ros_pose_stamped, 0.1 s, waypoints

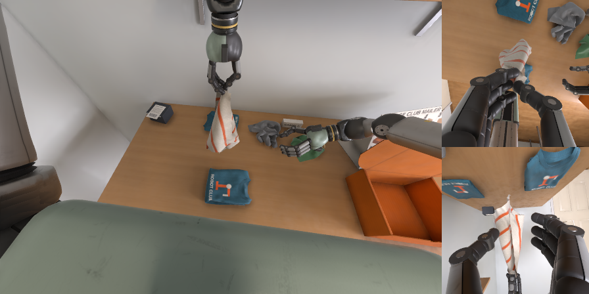R 500 -208 1062, -1 87 -50, -100 -1 1, 52, tips 0 -36 145, 23 34 147, 0 34 147, -23 34 147. L 537 52 1277, 0 0 -100, 13 -99 0, 0, tips 0 6 143, 23 -3 145, 0 -11 147, -23 -4 145. Base. Head 7 57. Camera 124 7 1565, 53 7 -84, 13 -99 0
right_pose: {position: {x: 0.5000, y: -0.2081, z: 1.0621}, orientation: {x: -0.614, y: 0.611, z: 0.358, w: 0.350}}
right_gripper: {position: 0.0517}
right_thumb: {thumb_x: 0.0000, thumb_y: -0.0357, thumb_z: 0.1452}
right_index: {index_x: 0.0230, index_y: 0.0335, index_z: 0.1468}
right_middle: {middle_x: 0.0000, middle_y: 0.0337, middle_z: 0.1467}
right_ring: {ring_x: -0.0230, ring_y: 0.0336, ring_z: 0.1470}
left_pose: {position: {x: 0.5370, y: 0.0516, z: 1.2771}, orientation: {x: 0.998, y: 0.066, z: 0.001, w: 0.002}}
left_gripper: {position: 0.0000}
left_thumb: {thumb_x: 0.0000, thumb_y: 0.0055, thumb_z: 0.1433}
left_index: {index_x: 0.0230, index_y: -0.0031, index_z: 0.1449}
left_middle: {middle_x: 0.0000, middle_y: -0.0112, middle_z: 0.1472}
left_ring: {ring_x: -0.0230, ring_y: -0.0035, ring_z: 0.1450}
base: {forward: 0.0000, left: 0.0000, turn_left: 0.000}
head: {pan: 0.129, tilt: 0.999}

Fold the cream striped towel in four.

right_pose: {position: {x: 0.5007, y: -0.2085, z: 1.0619}, orientation: {x: -0.615, y: 0.611, z: 0.357, w: 0.348}}
right_gripper: {position: 0.0520}
right_thumb: {thumb_x: 0.0000, thumb_y: -0.0361, thumb_z: 0.1452}
right_index: {index_x: 0.0230, index_y: 0.0323, index_z: 0.1469}
right_middle: {middle_x: 0.0000, middle_y: 0.0323, middle_z: 0.1468}
right_ring: {ring_x: -0.0230, ring_y: 0.0334, ring_z: 0.1470}
left_pose: {position: {x: 0.5501, y: 0.0538, z: 1.2684}, orientation: {x: 0.997, y: 0.075, z: 0.001, w: 0.002}}
left_gripper: {position: 0.0006}
left_thumb: {thumb_x: 0.0000, thumb_y: 0.0007, thumb_z: 0.1409}
left_index: {index_x: 0.0230, index_y: -0.0030, index_z: 0.1449}
left_middle: {middle_x: 0.0000, middle_y: -0.0032, middle_z: 0.1442}
left_ring: {ring_x: -0.0230, ring_y: -0.0043, ring_z: 0.1451}
base: {forward: -0.0002, left: -0.0005, turn_left: 0.000}
head: {pan: 0.130, tilt: 0.998}
